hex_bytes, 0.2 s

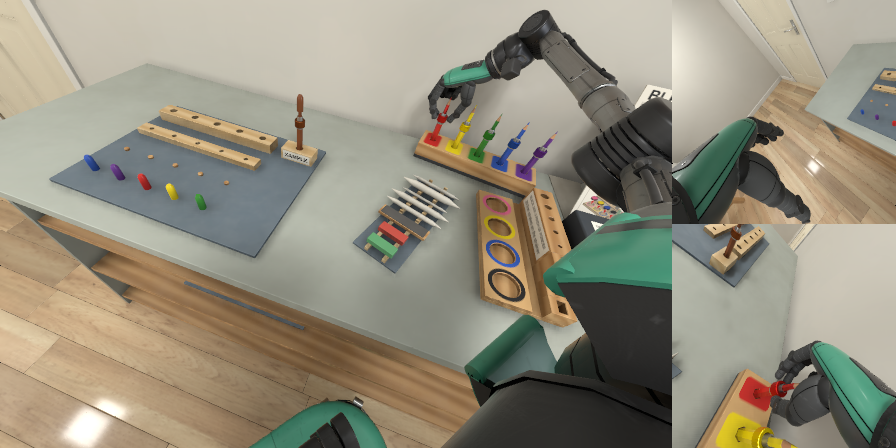R 309 295 644, 7 99 12, -85 0 52, 23, tips 15 28 124, 24 65 125, 7 66 126, -10 40 65, -21 39 58. L -453 -76 97, 0 100 0, 76 0 -65, 96, tips 15 12 123, 21 -106 124, 4 -106 125, -13 -107 122, -28 -104 102. Base. Head -32 39. Camera 1213, 9 76 65, 99 -11 0

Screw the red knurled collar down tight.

800800800800800800C6A8018198007FA7E58008007E47FF800800800800800800800800800800800800000800800800800800800800800800800800800800800800800800800800800
